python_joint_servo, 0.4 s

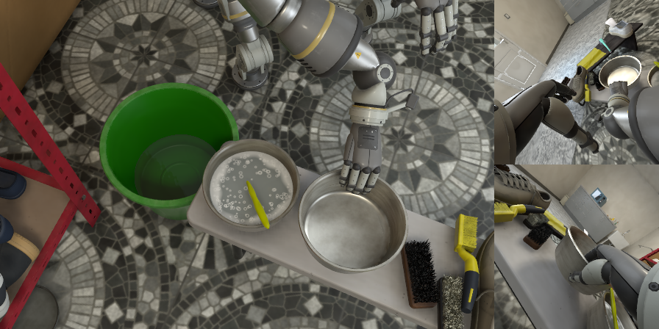R joints 63 17 -61 65 -42 -67 108, 663 -156 82, 26 -23 -94, 84 -43 34, 0, tips 14 40 105, 18 49 106, 2 48 105, -10 48 101, -23 51 91. L joints 43 -2 -49 124 -33 -92 38, 542 -51 335, 0 0 -100, -100 0 0, 81, tips 13 10 103, 18 -89 104, 3 -89 105, -11 -90 102, -24 -88 86. Torso joints 21. Camera 971 -497 1052, -40 16 -90, 40 92 -1
right.servo_j([1.107, 0.288, -1.070, 1.138, -0.737, -1.163, 1.883])
right.gripper.move(0.000)
right.move_thumb(0.014, 0.040, 0.105)
right.move_index(0.018, 0.049, 0.106)
right.move_middle(0.002, 0.048, 0.105)
right.move_ring(-0.010, 0.048, 0.101)
right.move_little(-0.023, 0.051, 0.091)
left.servo_j([0.749, -0.029, -0.862, 2.168, -0.584, -1.598, 0.657])
left.gripper.move(0.081)
left.move_thumb(0.013, 0.010, 0.103)
left.move_index(0.018, -0.089, 0.104)
left.move_middle(0.003, -0.089, 0.105)
left.move_ring(-0.011, -0.090, 0.102)
left.move_little(-0.024, -0.088, 0.086)
torso.move(0.021)

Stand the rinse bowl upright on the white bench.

right.servo_j([1.118, 0.256, -1.081, 1.050, -0.768, -1.126, 1.921])
right.move_thumb(0.016, 0.080, 0.076)
right.move_index(0.015, 0.021, 0.091)
right.move_middle(0.004, 0.036, 0.100)
right.move_ring(-0.010, 0.045, 0.100)
right.move_little(-0.023, 0.050, 0.091)
